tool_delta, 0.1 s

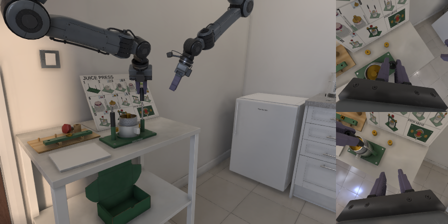R 28 116 990, -41 91 7, 17 0 99, 34. L -117 124 916, -3 87 50, 100 0 6, 19. Base. Camera 334, 0 24 97, 100 -1 0

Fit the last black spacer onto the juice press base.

R500500500 L498500507500500500481 B500500500
